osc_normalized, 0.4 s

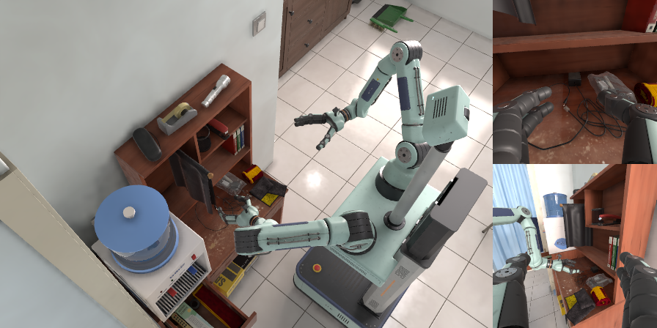R 485 -84 1027, 36 93 -7, 92 -37 -13, 152, tips 0 -92 177, 15 90 178, -15 90 178. L 626 324 748, 93 -6 -37, -6 -100 1, 81, tips 0 53 177, 15 -51 178, -15 -51 178. Camera -78 971 2614, 36 -40 -84, -76 -65 -2

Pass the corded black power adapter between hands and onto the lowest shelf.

[0.000, 0.000, 0.000, 0.000, 0.000, 0.000, -1.00, 0.000, 0.000, 0.000, 0.000, 0.000, 0.000, 0.000, 0.000, 0.000, 0.204, -0.027, -0.230, 0.012, -0.092, 0.000, -0.07, 0.000, 0.000, 0.000, 0.000, 0.000, 0.000, 0.000, 0.000, 0.000]
